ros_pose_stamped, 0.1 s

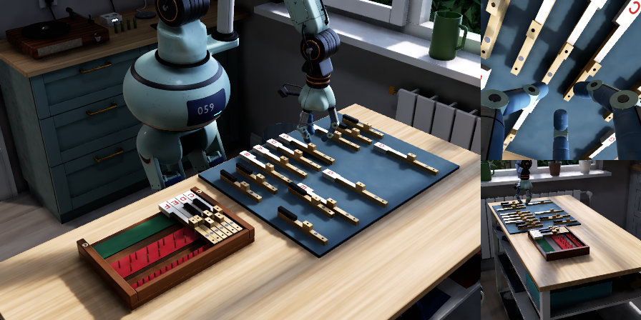R 448 73 100, -2 2 -100, -2 100 2, 34, tips 0 -25 146, 22 12 147, -22 12 147. Base. Camera 1322 -957 837, -64 56 -52, 66 75 -1
pose: {position: {x: 0.4483, y: 0.0728, z: 0.1002}, orientation: {x: 0.010, y: -1.000, z: -0.011, w: 0.008}}
gripper: {position: 0.0344}
thumb: {thumb_x: 0.0000, thumb_y: -0.0254, thumb_z: 0.1464}
index: {index_x: 0.0216, index_y: 0.0124, index_z: 0.1465}
middle: {middle_x: -0.0220, middle_y: 0.0125, middle_z: 0.1470}
base: {forward: 0.0000, left: 0.0000, turn_left: 0.000}

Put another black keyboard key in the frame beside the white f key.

pose: {position: {x: 0.4444, y: 0.1251, z: 0.1002}, orientation: {x: 0.006, y: -1.000, z: -0.011, w: 0.008}}
gripper: {position: 0.0345}
thumb: {thumb_x: 0.0000, thumb_y: -0.0259, thumb_z: 0.1471}
index: {index_x: 0.0219, index_y: 0.0129, index_z: 0.1465}
middle: {middle_x: -0.0219, middle_y: 0.0125, middle_z: 0.1470}
base: {forward: 0.0000, left: 0.0001, turn_left: 0.000}
